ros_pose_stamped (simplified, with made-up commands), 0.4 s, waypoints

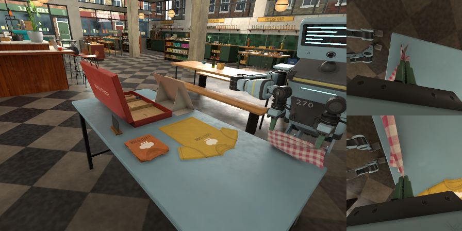R 439 -92 123, 0 0 -100, 100 0 0, 2. L 439 130 126, 1 1 -100, 100 1 1, 2. Base. Camera 1462 234 588, -59 -69 -41, -77 64 4
right_pose: {position: {x: 0.4395, y: -0.0916, z: 0.1234}, orientation: {x: -0.707, y: -0.707, z: -0.003, w: 0.001}}
right_gripper: {position: 0.0018}
left_pose: {position: {x: 0.4394, y: 0.1298, z: 0.1260}, orientation: {x: -0.704, y: -0.710, z: -0.005, w: 0.001}}
left_gripper: {position: 0.0024}
base: {forward: 0.0000, left: 0.0000, turn_left: 0.000}

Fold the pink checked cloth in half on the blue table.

right_pose: {position: {x: 0.4356, y: -0.0916, z: 0.1314}, orientation: {x: -0.706, y: -0.708, z: -0.001, w: 0.001}}
right_gripper: {position: 0.0001}
left_pose: {position: {x: 0.4367, y: 0.1302, z: 0.1346}, orientation: {x: -0.704, y: -0.710, z: -0.005, w: 0.003}}
left_gripper: {position: 0.0009}
